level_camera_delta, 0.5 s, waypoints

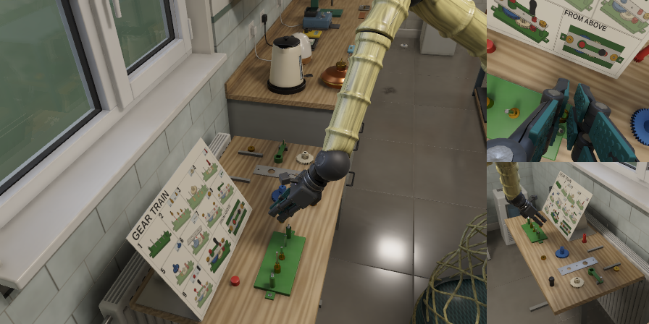R 55 805 835, -56 81 14, 23 -1 97, 10. Camera 924, -4 60 80, 100 6 0

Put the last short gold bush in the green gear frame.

R508514466499500500490
